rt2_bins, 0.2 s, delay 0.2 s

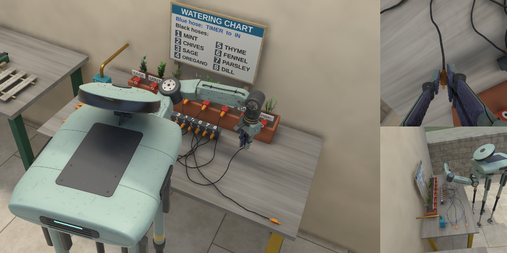R 528 -402 142, 0 0 -100, 68 74 0, 13. Base. Camera -701 -386 1320, 72 14 -67, 25 -97 6

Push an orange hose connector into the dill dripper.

0 159 143 131 128 128 159 255 128 128 128
